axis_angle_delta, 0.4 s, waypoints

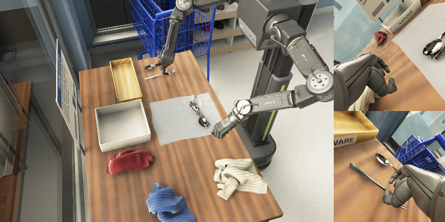R 530 -205 827, 0 0 -100, 5 -100 0, 8, tips 14 25 90, 15 54 91, 5 36 62, -8 34 56, -18 33 50. L 391 383 878, 0 0 -100, -100 -1 0, 8, tips 15 -25 90, 15 -54 92, 6 -37 62, -8 -34 55, -18 -32 50. Base. Camera 791 1087 1906, -14 -66 -74, -97 25 -3

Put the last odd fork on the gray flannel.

right position: 0.0 0.0 -2.6; rotation: 0.00 -0.74 0.67 0.1; thumb: 0.0 0.0 0.0; index: 0.0 -0.1 0.0; middle: 0.0 0.0 0.1; ring: 0.0 0.0 -0.1; little: 0.0 0.0 0.0
left position: 0.0 0.0 0.0; gripper: 0.8; thumb: 0.0 0.0 0.0; index: 0.0 0.0 0.0; middle: 0.0 0.0 0.0; ring: 0.0 0.0 -0.1; little: 0.0 0.0 -0.1
base: 0.0 0.0 0.0
